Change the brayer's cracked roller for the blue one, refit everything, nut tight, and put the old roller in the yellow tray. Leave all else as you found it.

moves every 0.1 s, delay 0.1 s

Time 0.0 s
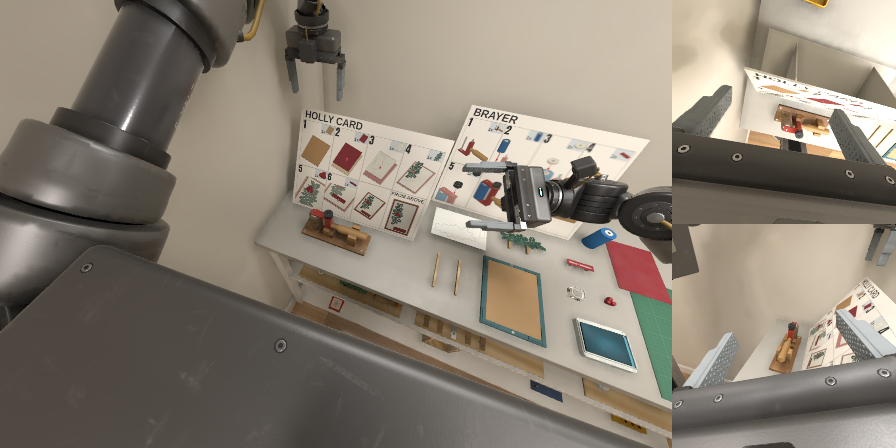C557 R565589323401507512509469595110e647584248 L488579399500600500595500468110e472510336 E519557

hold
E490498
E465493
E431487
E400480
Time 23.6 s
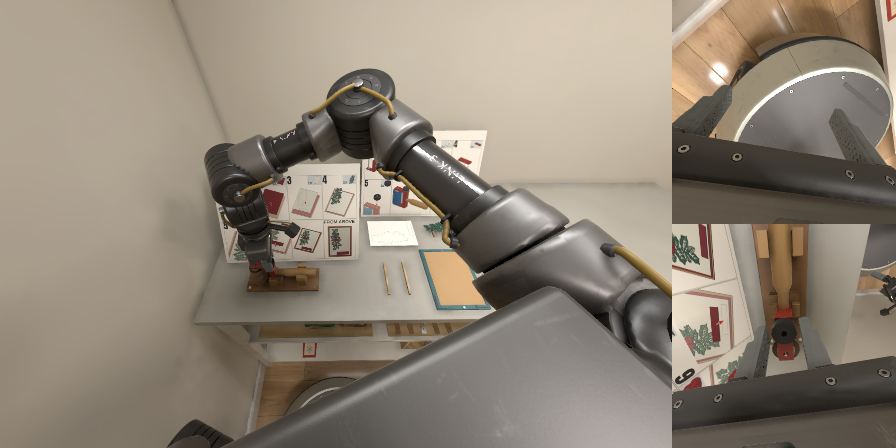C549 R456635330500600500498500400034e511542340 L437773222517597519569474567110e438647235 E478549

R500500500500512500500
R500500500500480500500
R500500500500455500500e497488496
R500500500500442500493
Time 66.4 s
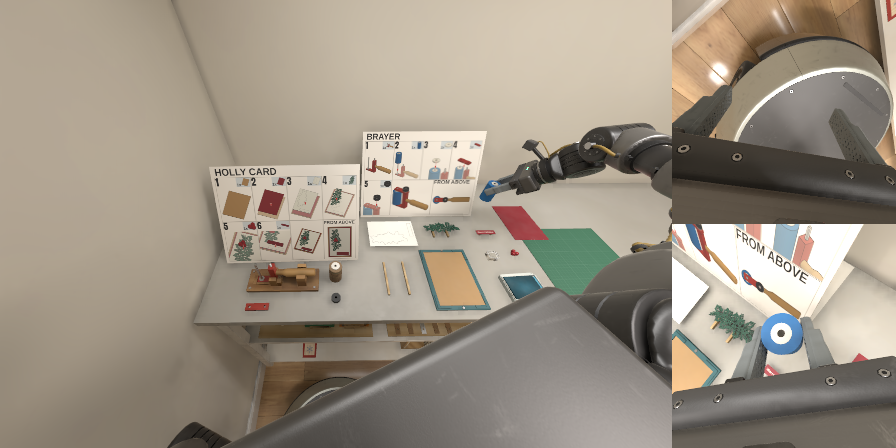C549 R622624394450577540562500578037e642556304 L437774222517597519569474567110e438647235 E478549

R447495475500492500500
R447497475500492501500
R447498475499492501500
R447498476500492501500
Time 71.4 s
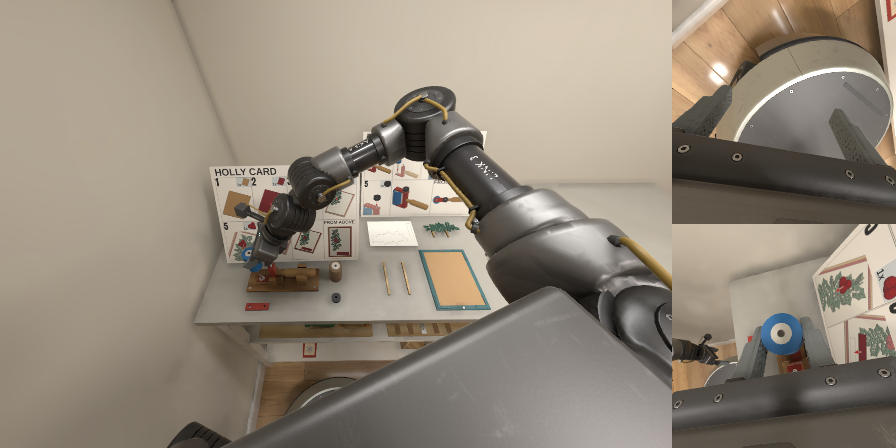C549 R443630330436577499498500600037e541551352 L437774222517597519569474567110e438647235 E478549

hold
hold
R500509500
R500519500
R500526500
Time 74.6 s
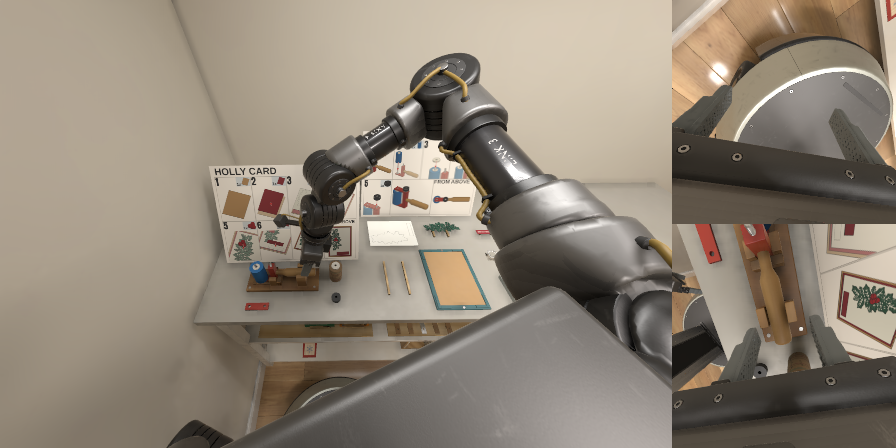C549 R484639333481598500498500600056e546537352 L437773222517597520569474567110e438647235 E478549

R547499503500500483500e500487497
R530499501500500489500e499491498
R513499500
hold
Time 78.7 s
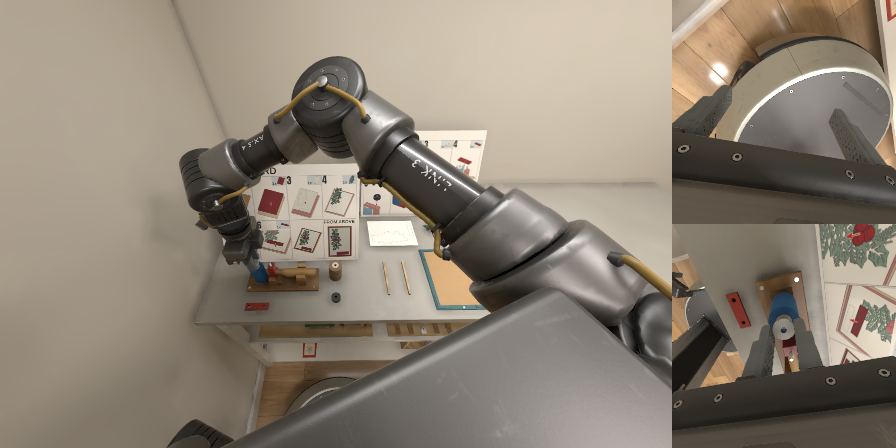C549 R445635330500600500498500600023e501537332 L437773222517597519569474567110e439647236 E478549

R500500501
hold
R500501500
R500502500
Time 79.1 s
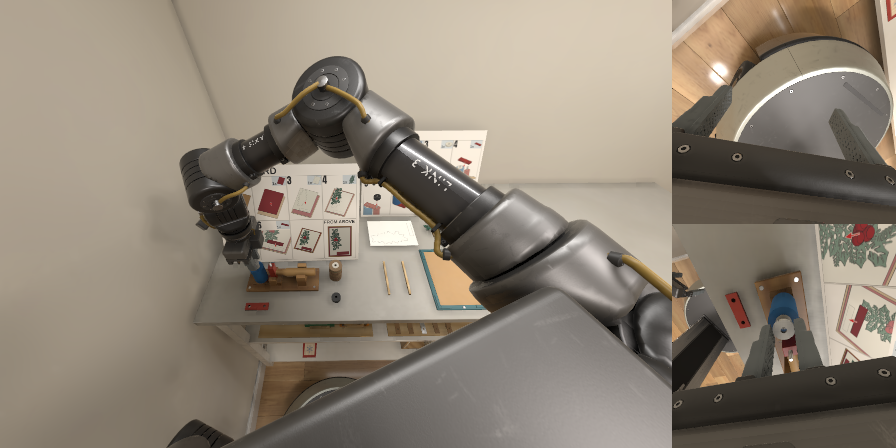C549 R445635330500600500498500600023e500537332 L437773222517597519569474567110e439647235 E478549

R500504500
R500505501
R500505500
R500504500
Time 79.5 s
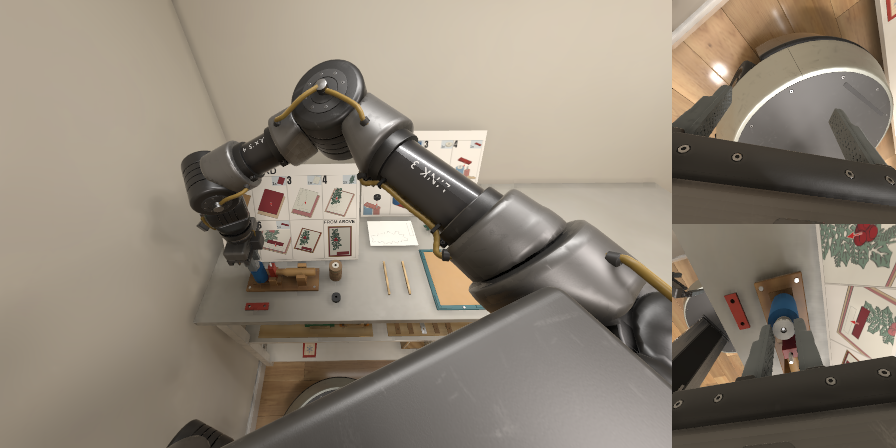C549 R445637330500600500498500600023e500539332 L437773222517597519569474567110e439647235 E478549

R500504500
R500505500
R500505500
hold
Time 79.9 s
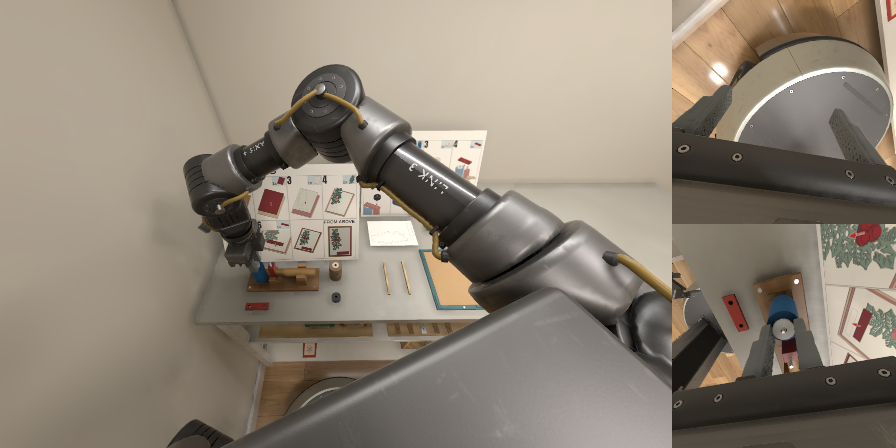C549 R445639330500600500498500600023e500540332 L437773222517597519569474567110e439647235 E478549

R500501500500500500511
hold
hold
hold
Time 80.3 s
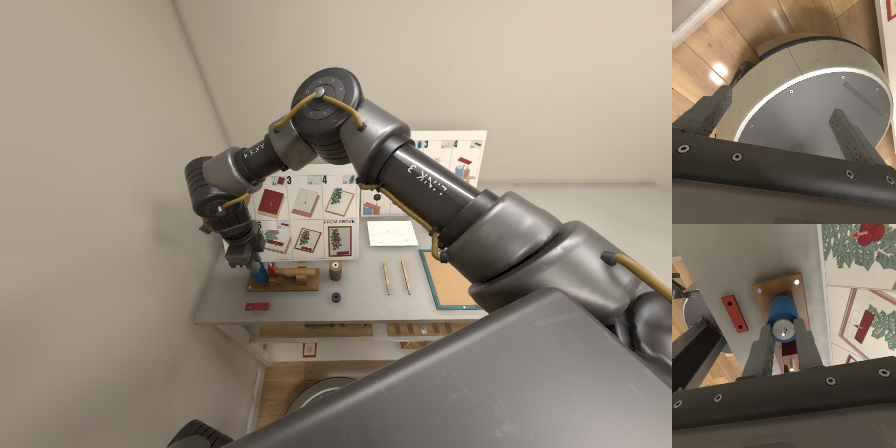C549 R445639330500600500498500600034e500540332 L437773222517597519569474567110e439647235 E478549

hold
hold
R501486495500500503500
R501476490500500506500
R501481484500500511500
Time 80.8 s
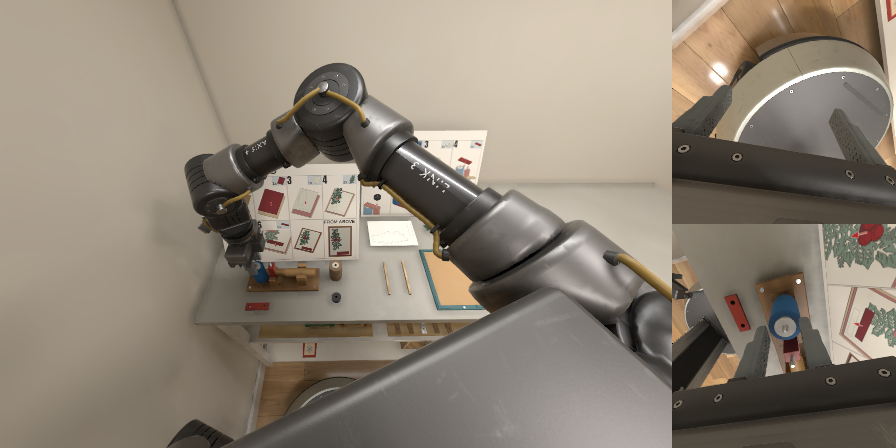C549 R446635328496600500498500600034e503537333 L438773222517597519569474567110e439647235 E478549

R501496479500500515500
R501507476499500517500
R500512476499499518500
R500516476499499518500e522521516
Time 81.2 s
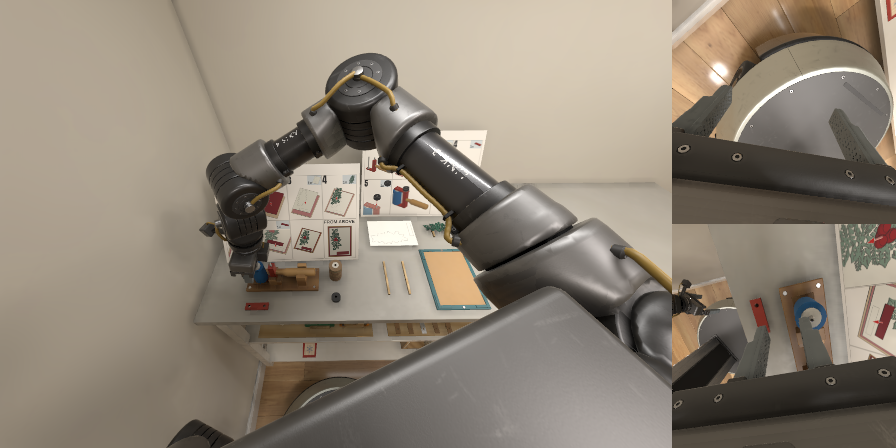C549 R445636319474597500498500600034e513540341 L437773222517597519569474567110e439647235 E478549

R500518478500500518500
R500522481500501518500
R499526484499500518500
R499530490499500516500
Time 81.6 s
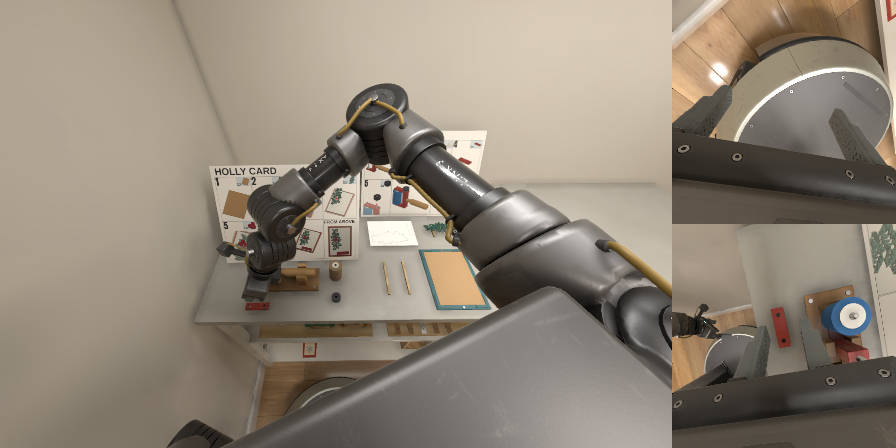C549 R445644311451587499498500600034e522553347 L437773222517597520569474567110e439647236 E478549

R499530495499500514500
R499520498500500509500
R500508500
hold
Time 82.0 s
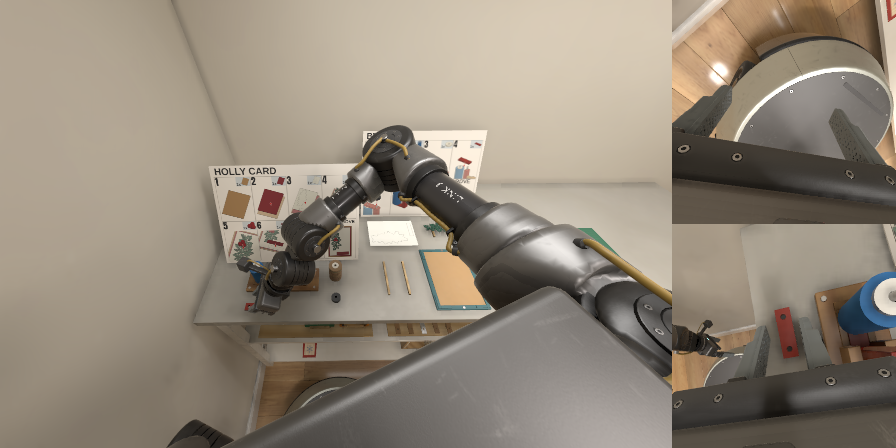C549 R445652310440580499498500600034e529567348 L437773222517597519569474567110e438647235 E478549

hold
R498509500500499500500
R497517500
R497516499
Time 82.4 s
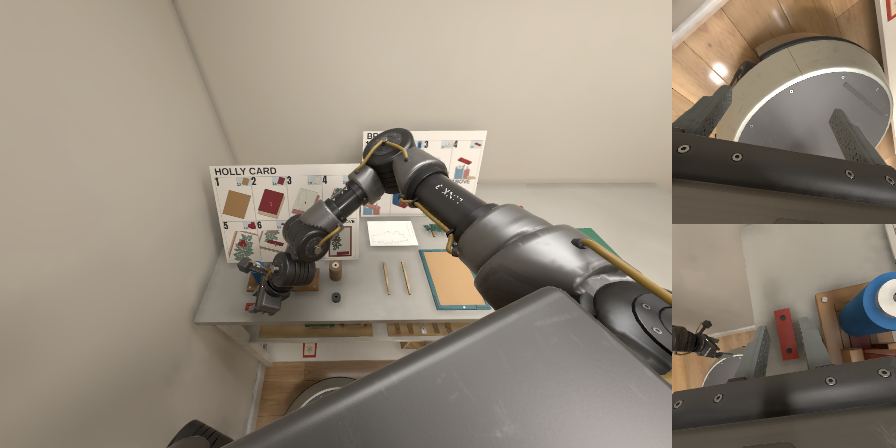C549 R444656310440580499497500600034e529570348 L437773222517597519569474567110e438647235 E478549

R498509500
R499504500
R500502500
R500501500
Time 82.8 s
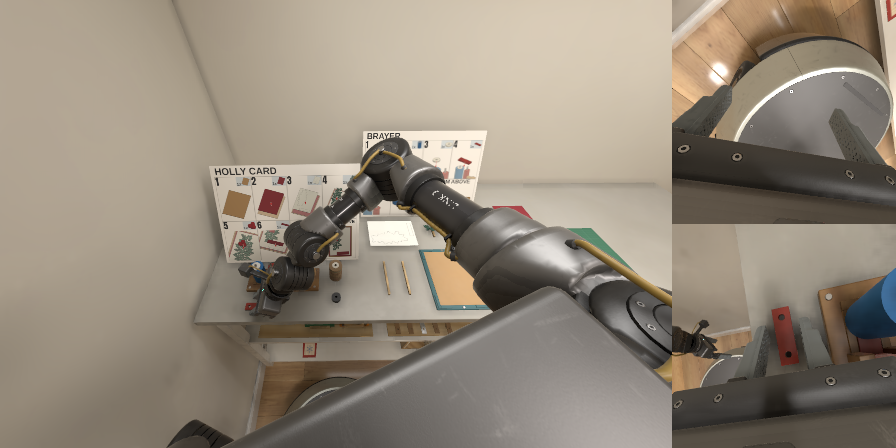C549 R444658310440580499497500600034e529572348 L437773222517597519569474567110e439647235 E478549

R500501500500500500482
hold
hold
R500500500
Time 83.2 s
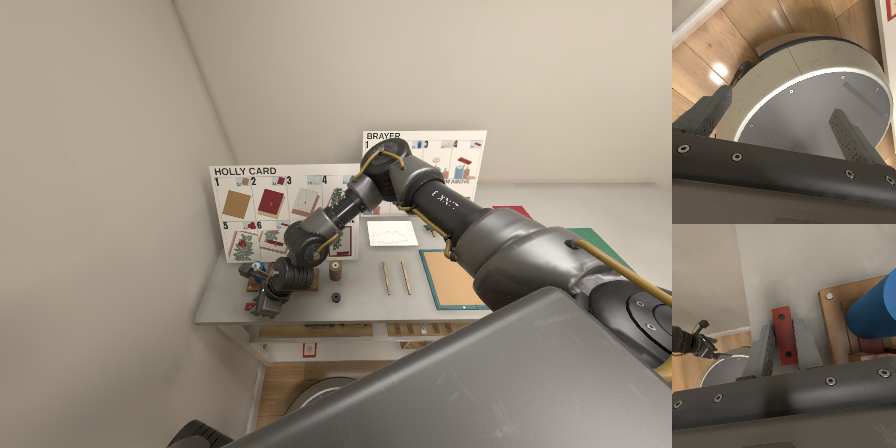C549 R444658310440580498497500600019e529573348 L437773222517597520569474567110e439647235 E478549

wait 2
R500482500500500500495
R500463500e497466504
R500448501
R501446503
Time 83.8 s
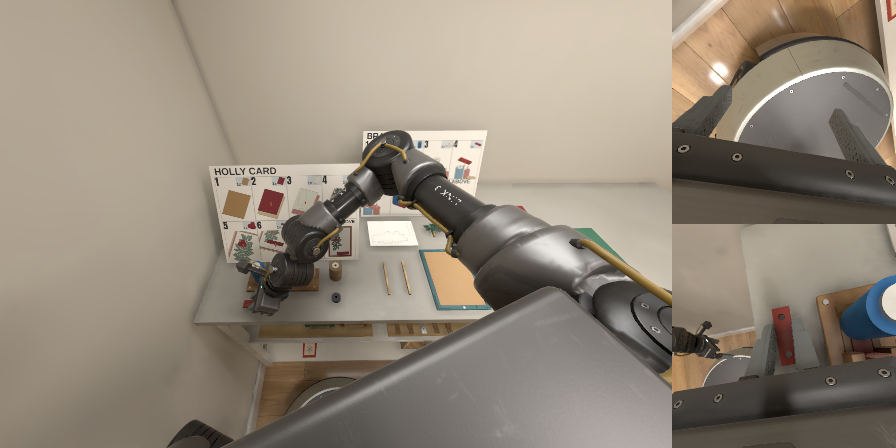C549 R444649310440580499497500600019e528562349 L437773222517597519569474567110e439647235 E478549

R503448513
R506453525
R509463538e531467506
R511476543e533480506
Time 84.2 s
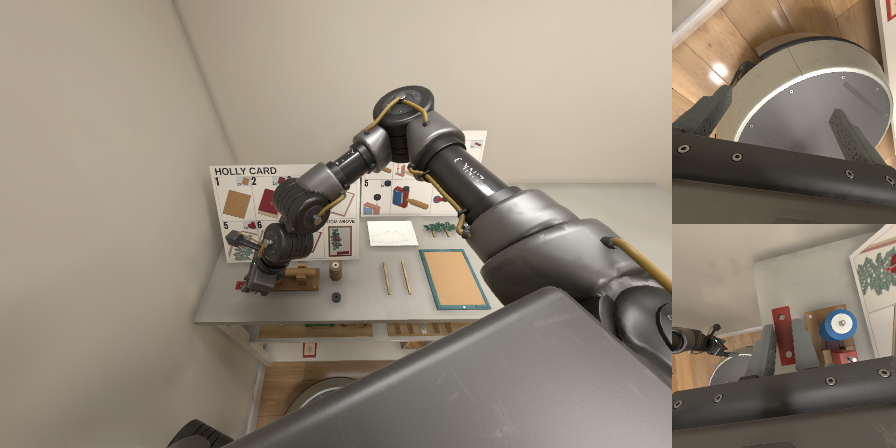C549 R445629317440580499497500600019e536545351 L438773222517597520569474567110e439647236 E478549

R509500536e524499505
R506520524
R503522512
R501511504
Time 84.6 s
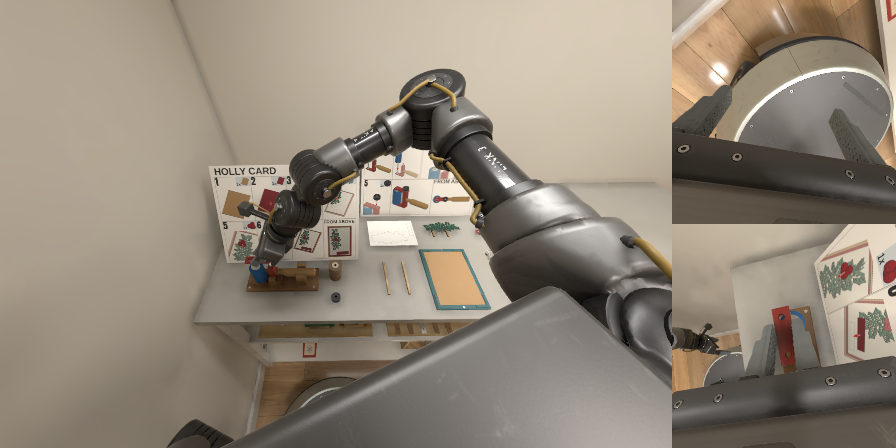C549 R448630329440580498497500600019e543548353 L437773222517597519569474567110e439647236 E478549

R500502500
R500500499
hold
hold
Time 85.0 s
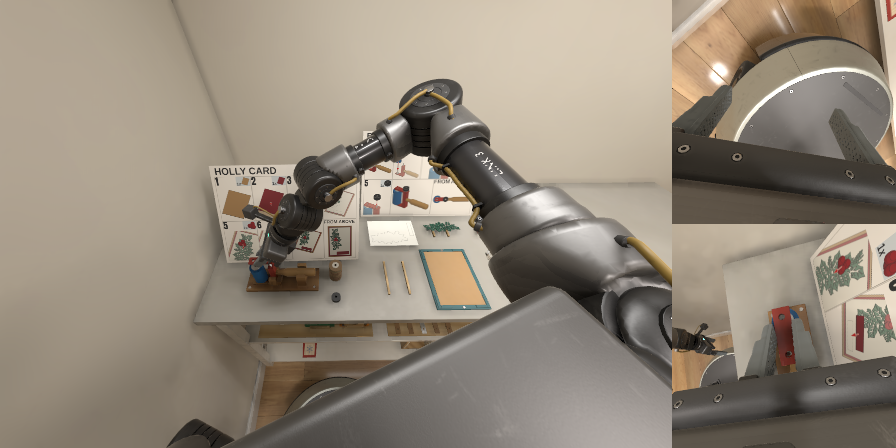C549 R449631330440580498497500600019e543549353 L437773222517597520569474567110e439647236 E478549

hold
hold
R499501499
R499502500
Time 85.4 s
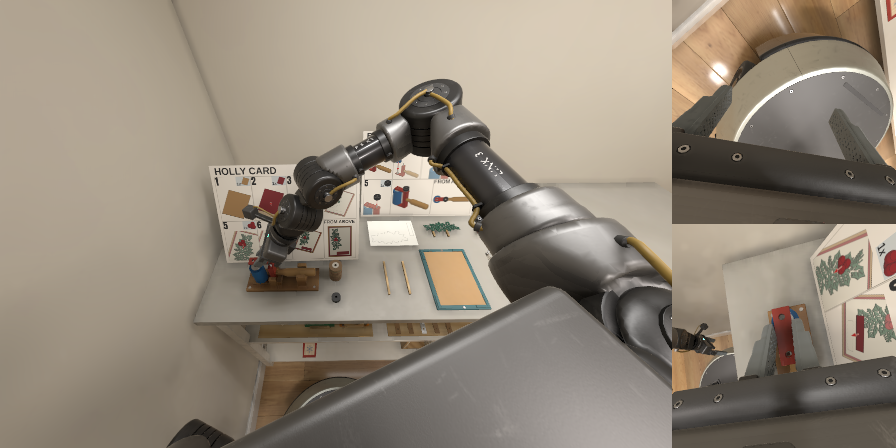C549 R449631330440580498497500600019e543549353 L437773222517597519569474567110e439647236 E478549

R500504500
R500505500
R500505500
R500505500
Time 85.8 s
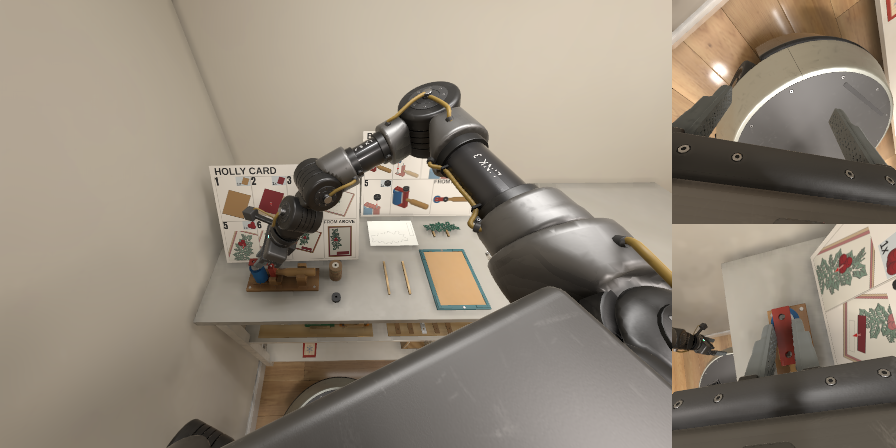C549 R448633330440580498497500600019e542550353 L437773222517597519569474567110e439647236 E478549

R500505500
R501505500
R500505500
R500505500
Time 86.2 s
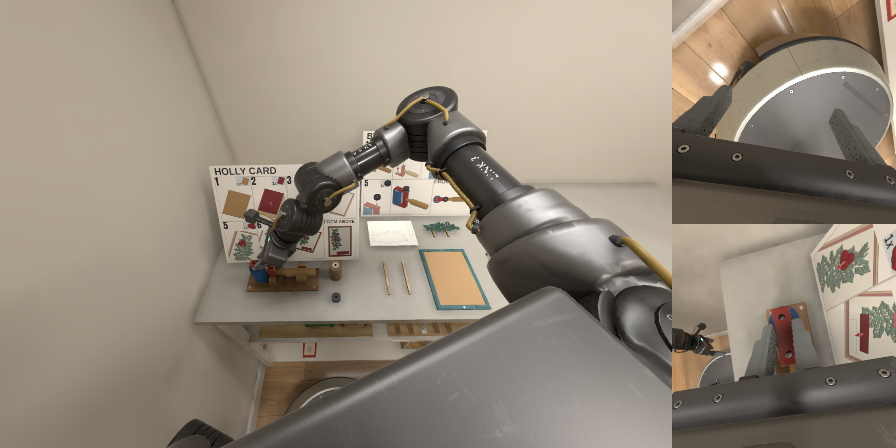C549 R449635330440580498497500600019e542552353 L437773222517597519569474567110e439647236 E478549

R500505500
hold
R500501500500500500516
hold
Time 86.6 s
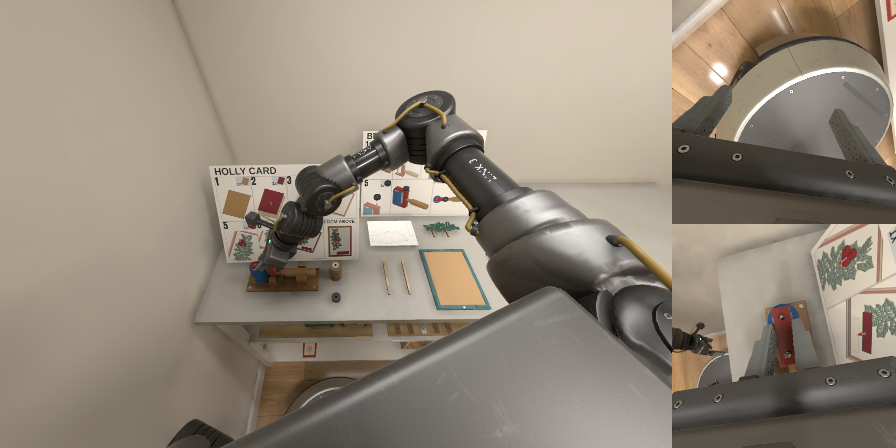C549 R448637330440580498497500600019e542553353 L437773222517597519569474567110e439647236 E478549

hold
hold
hold
hold
R507485497501498498500
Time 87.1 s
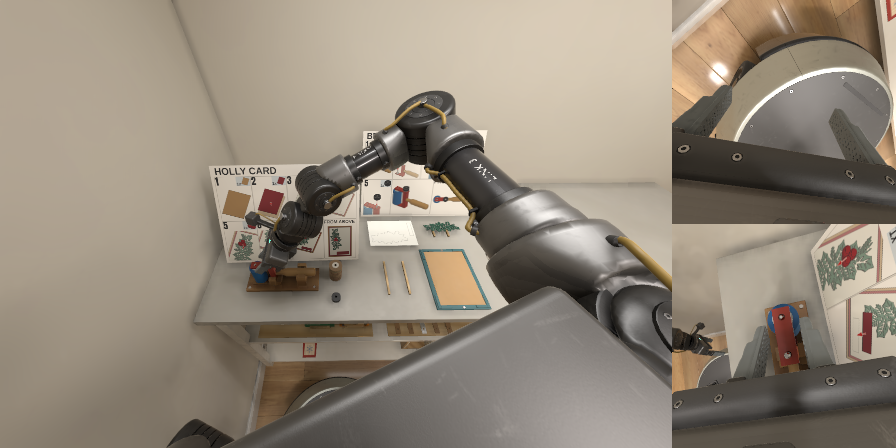C549 R448637330440580498497500600035e542553353 L437773222517597519569474567110e439647236 E478549

R515473495502495496500
R525479492504490493500
R534497489504487489500
R539508489505485488500e504480498
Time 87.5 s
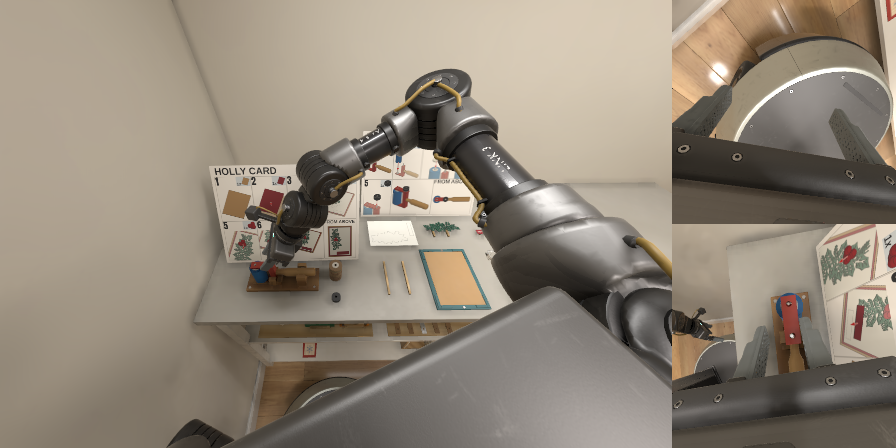C549 R457630327448585496485496599035e545543353 L437773222517597520569474567110e439647236 E478549

R539511489505485488500e502484498
R539513488505485488500
R539513488505485487500
R539512489505484487500
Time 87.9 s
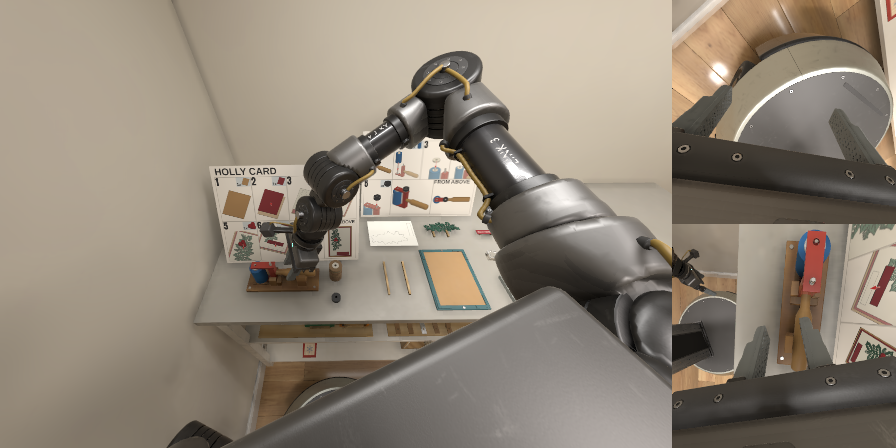C549 R473635322464593493464493593035e546538352 L437773222517597519569474567110e438647235 E478549

R539512489505485487500
R539512489505485488500
R538513490505485488505
R536516491505485488500e485497497
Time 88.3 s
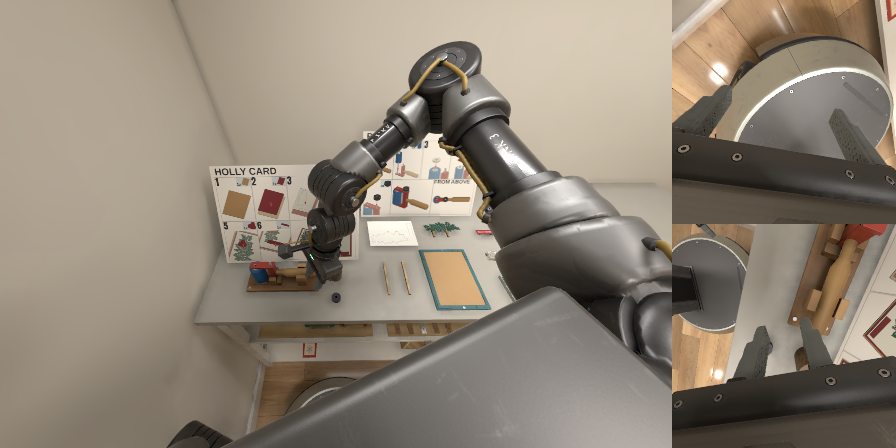C549 R489640318482598494444495583035e543536351 L437773222517597519569474567110e438647235 E478549

R533520492505485488500
R524526494505486488500e474516497
R515530496505488490500e478531500
R507522499503493494500e486527500
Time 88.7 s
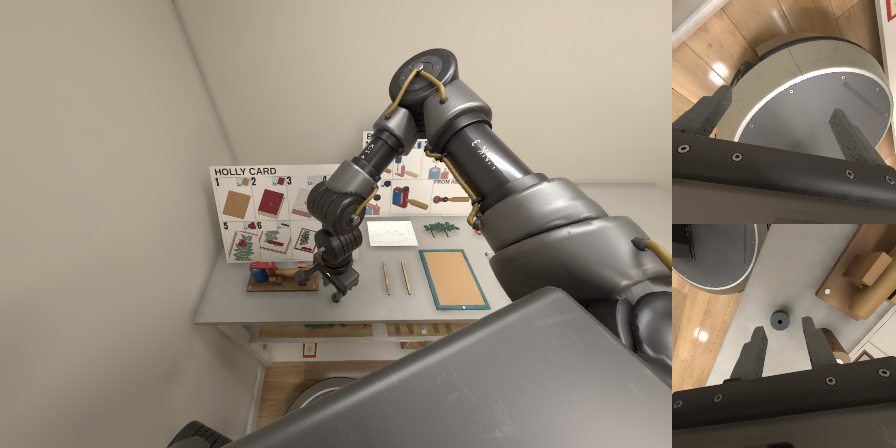C549 R499650316498600499429499570040e535542350 L437773222517597519569474567110e439647235 E478549

R503509500501497497500
hold
hold
hold
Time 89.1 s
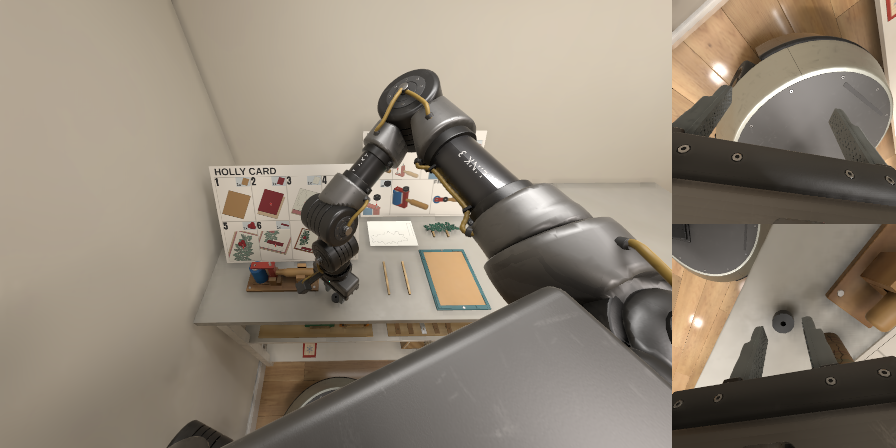C549 R500652316500600500427500568040e533545350 L437773222517597519569474567110e438647235 E478549

R500503500500496500500
R501506500500491500500
R501507500500487500500
R500507500500486500500
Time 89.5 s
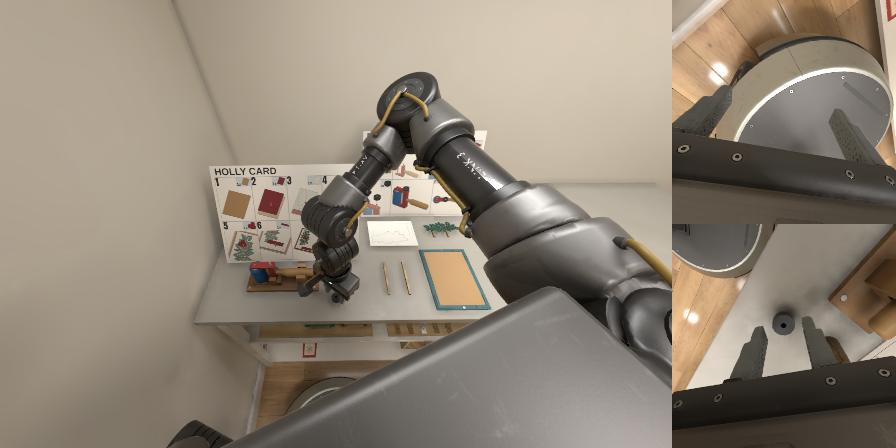C549 R500654316501600500420500560040e533547350 L437773222517597519569474567110e438647235 E478549

R500507500500487500500
R500507499500489500500
R500507500500493501500
R500507500
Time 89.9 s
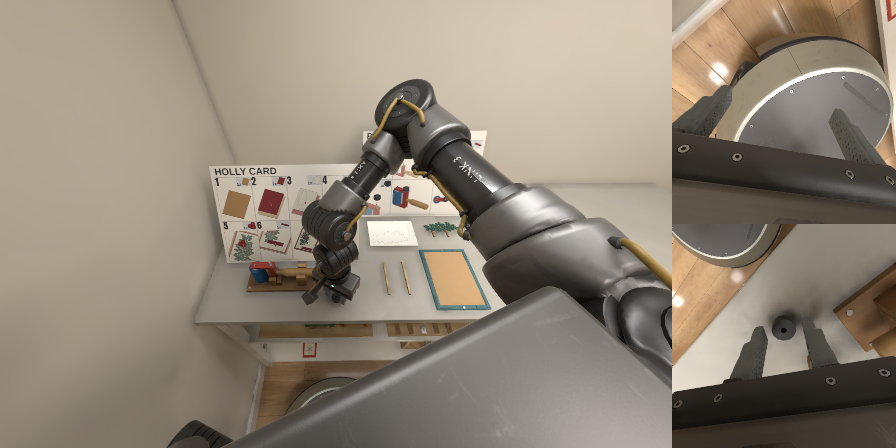C549 R500657315500600500412500547040e533549350 L437773222517597519569474567110e439647235 E478549

R501504500500500500500
R501502500
hold
R500500500500500500480
hold
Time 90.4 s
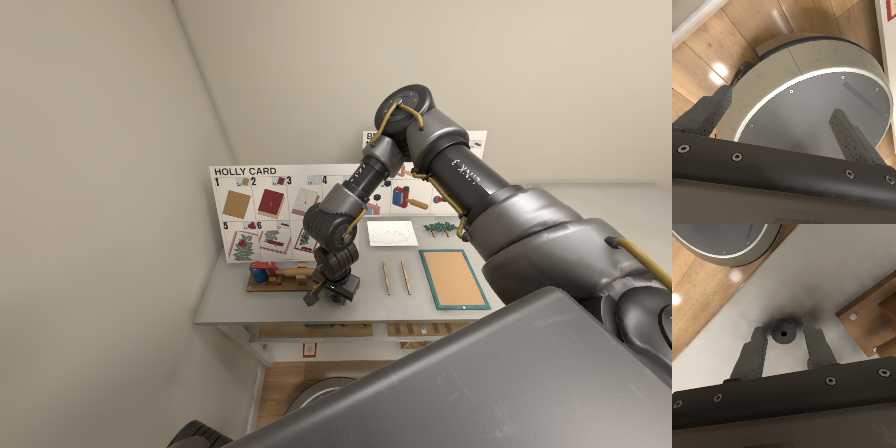C549 R500658316500600500412500547040e533551351 L437773222517597519569474567110e439647235 E478549

hold
hold
hold
hold
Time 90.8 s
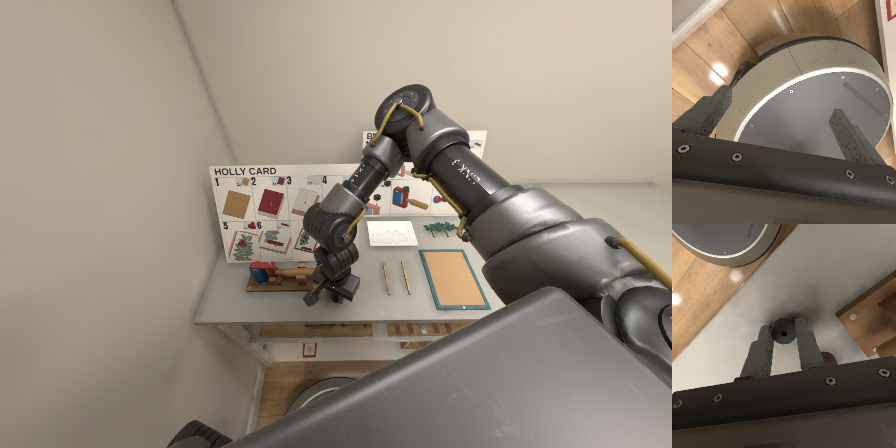C549 R500658316500600500412500547025e533550351 L437773222517597519569474567110e438647235 E478549

R500500500500500500493
hold
R500500500500500500504
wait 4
R496481501
R490464503500499500500
R476457507500498500500
R463461511500497500500e482463487
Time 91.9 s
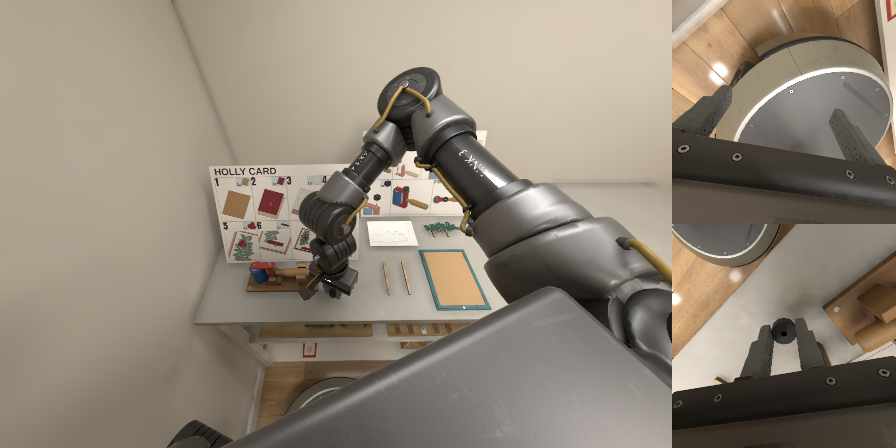C549 R496647317500600500411500546025e532541349 L437773222517597520569474567110e438647235 E478549

R454466515500496500500
R451469516500496500500
R451470515500496500500
R451470515500496500500
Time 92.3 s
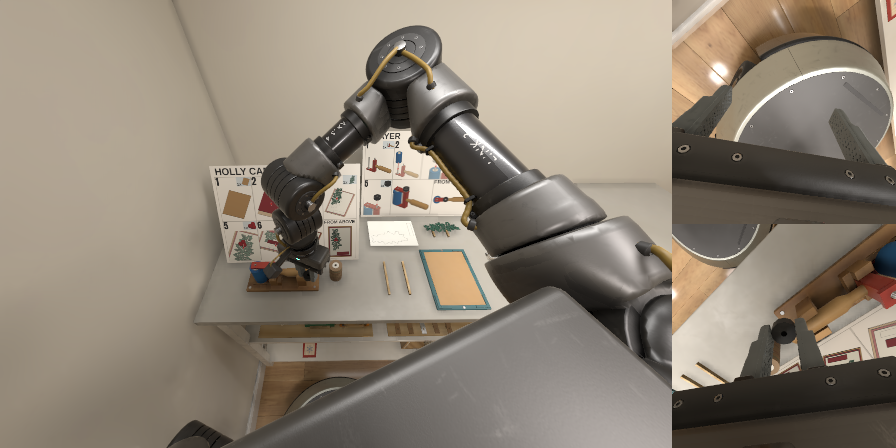C549 R477634323500600500409500541025e523529343 L437773222517597519569474567110e439647235 E478549

R451471515500495500500
R452476515500495500500
R461497512
R474517509501498501500
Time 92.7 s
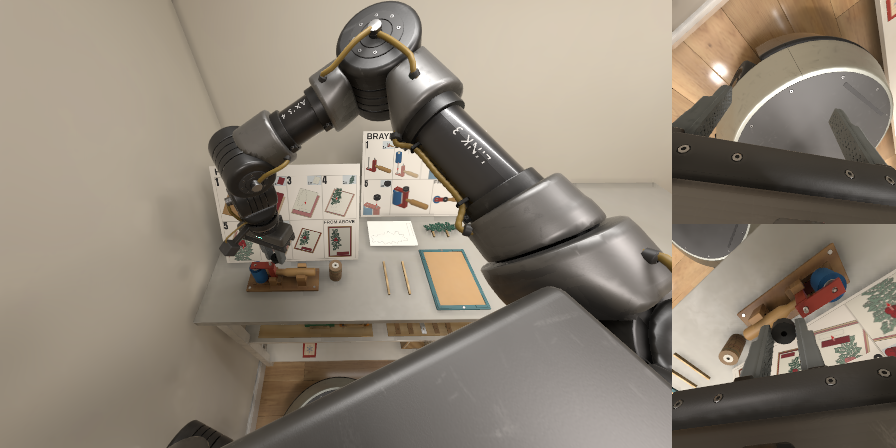C549 R458626329501600499406501535025e512526336 L438773222517597520569474567110e439647235 E478549

R488520505
R497511502
R501503500
hold
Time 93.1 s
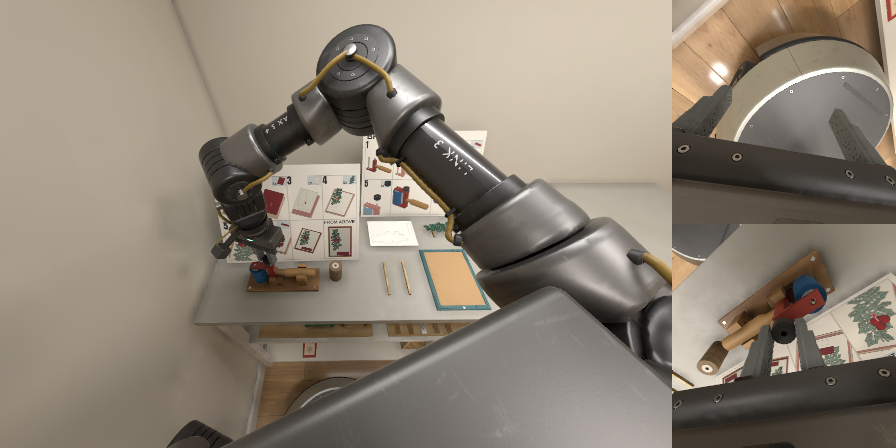C549 R455631330500600500406500534025e509530336 L437773222517597519569474567110e438647235 E478549

R500501500
hold
hold
hold
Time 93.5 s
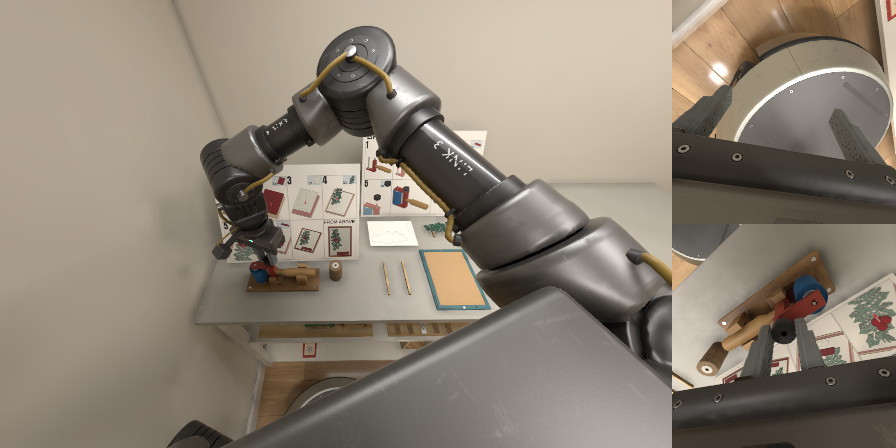C549 R455632330500600500406500534025e509531336 L437773222517597519569474567110e439647235 E478549

hold
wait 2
R501501500
R501503500
R501504500
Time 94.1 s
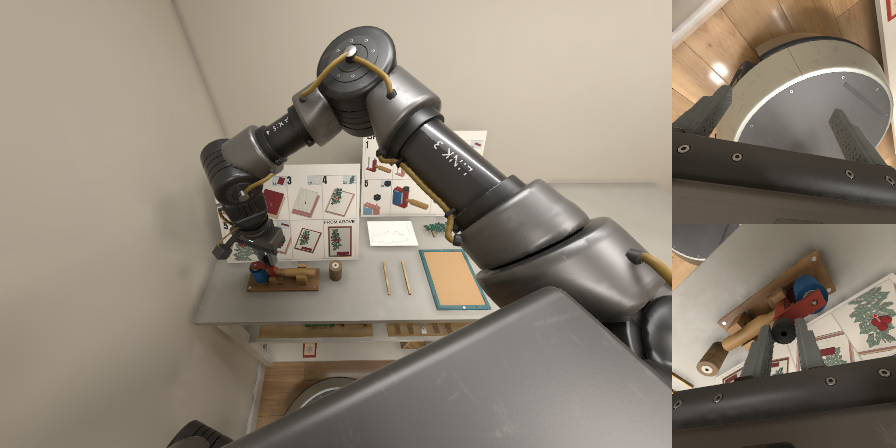C549 R456632330500600500406500534025e509531336 L437773222517597519569474567110e439647235 E478549

R500505500
R500504500
R500504500
R500503500
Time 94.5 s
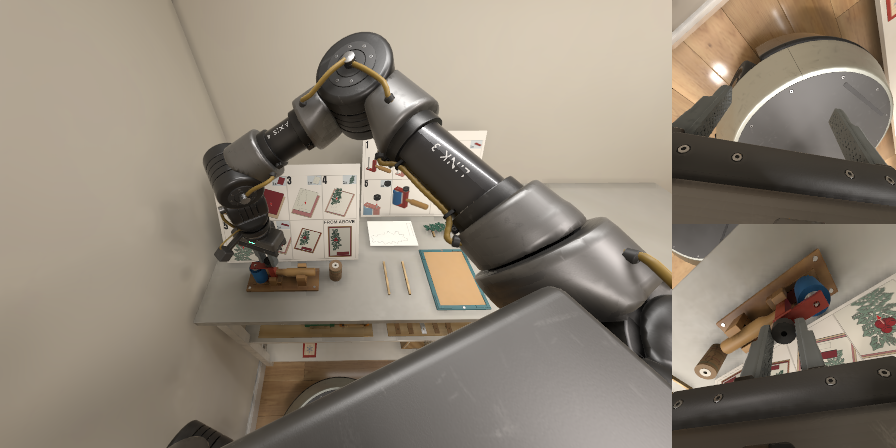C549 R456634330500600500406500534025e509532336 L437773222517597519569474567110e439647235 E478549

hold
hold
hold
R500500500500523500500
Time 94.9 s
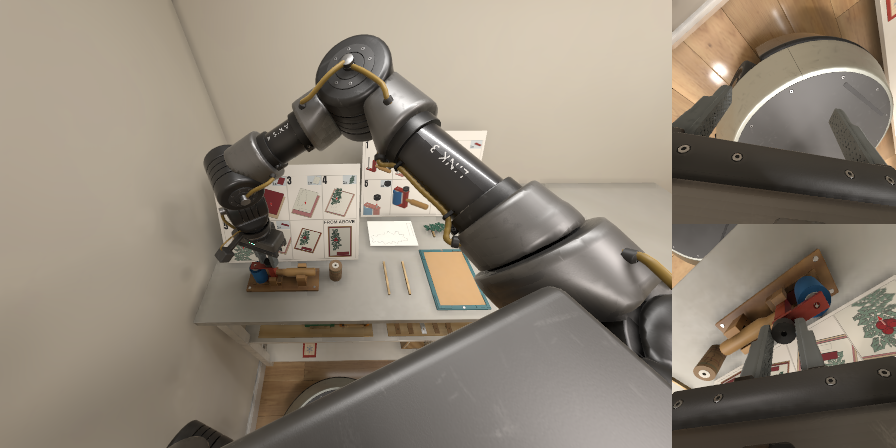C549 R456634330500600500406500534025e509533336 L437773222517597519569474567110e439647235 E478549

R500500500500546500500
R500500500500559500500
R500500500500560500500
R500500500500560500500
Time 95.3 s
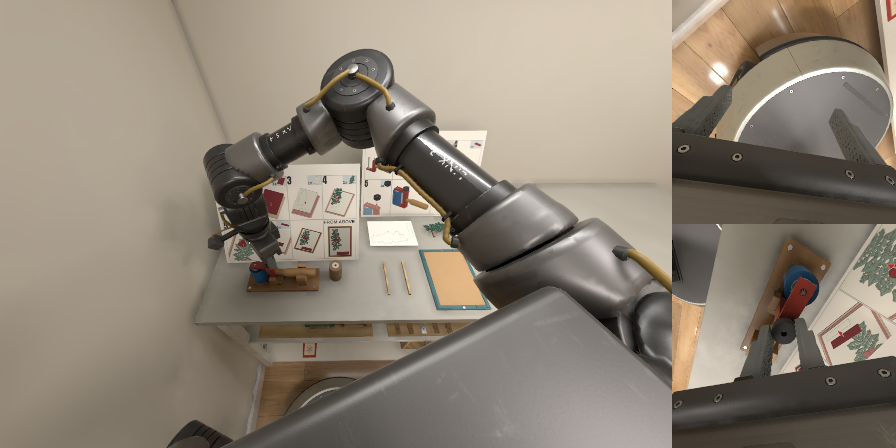C549 R455634330500600500452500588025e510538339 L437773222517597519569474567110e438647235 E478549

R500500500500560500500
R500500500500559500500e501508502
R500500500500559500500e500501500
R500500500500559500500e500500500
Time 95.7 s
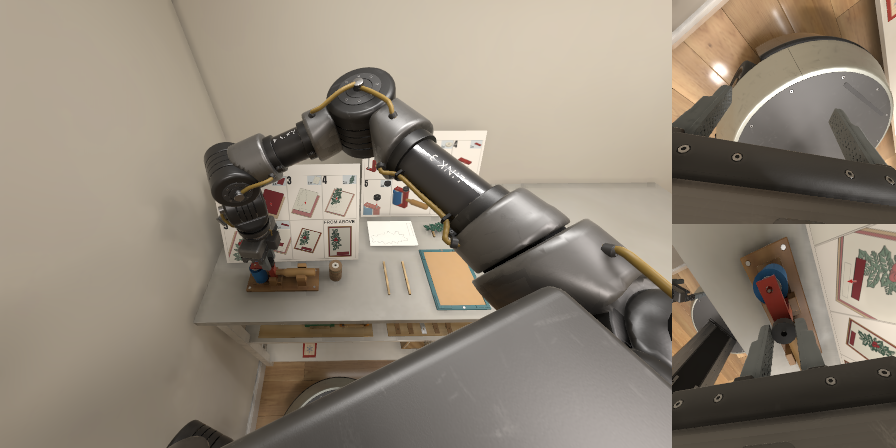C549 R455634330500600500532500595025e511541340 L437773222517597519569474567110e439647235 E478549

R500500500500560500500e500499500
R500500500500560500500e501502501
R500500500500560500500e500500500
R500500500500559500500e500501500
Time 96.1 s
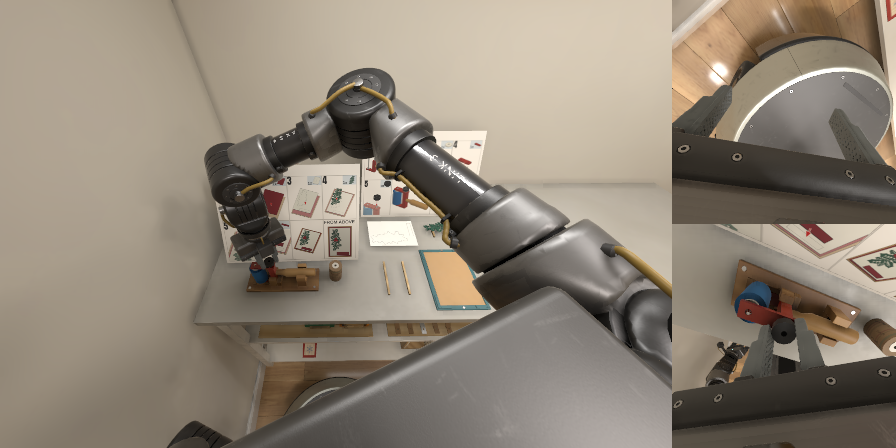C549 R455635330500600500592500540025e511542340 L437773222517597519569474567110e438647235 E478549

R500500500500559500500e499498499
R500500500500559500500e500500500
R501500500500560500500e500499500
R501500500500560500500e501502501
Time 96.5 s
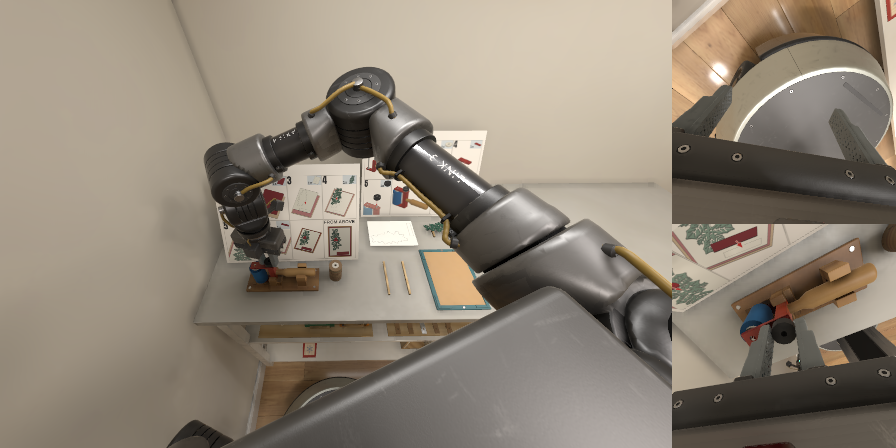C549 R455635330500600500591500459025e511542340 L437773222517597519569474567110e438647235 E478549

R501500500500560500500e500500500
R500500500500560500500e500500500
R500500500500560500500e499498499
R500500500500560500500e500501500
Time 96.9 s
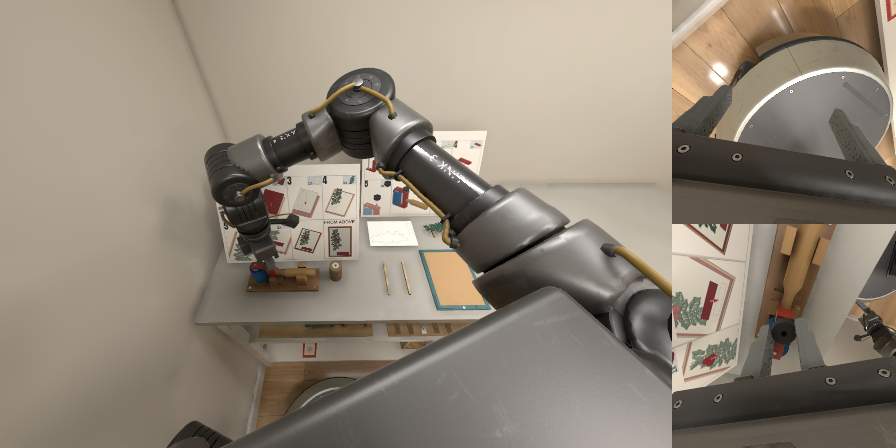C549 R455635330500600500530500405025e511542340 L437773222517597519569474567110e438647235 E478549

R500500500500559500500e502499501
R501500500500560500500
R501500500500556500510e502506502
R501500500500538500509
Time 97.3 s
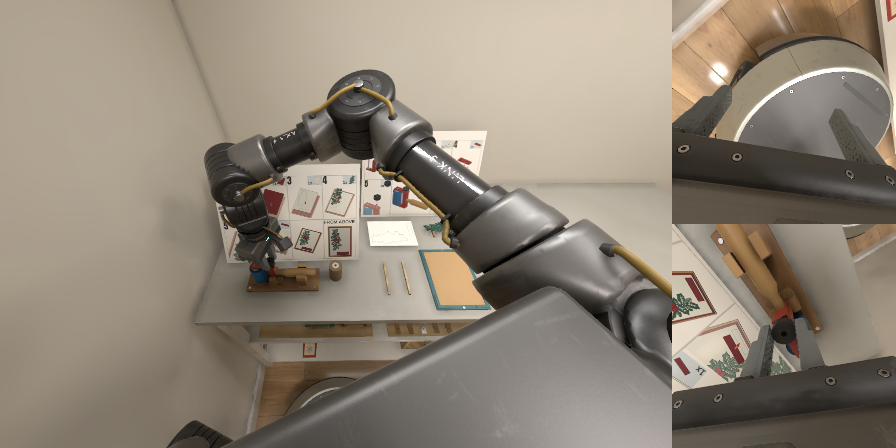C549 R456635330500600500452500413025e511543340 L437773222517597519569474567110e439647235 E478549

hold
R500500499500503500500
hold
hold
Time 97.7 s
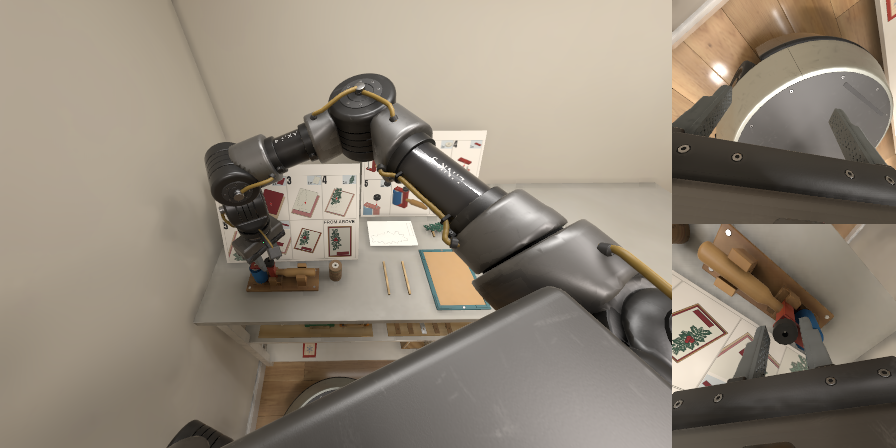C549 R456635330500600500440500420034e511544341 L437773222517597519569474567110e439647235 E478549

hold
R500500500
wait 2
R500500500500477500500
R500500500500453500500
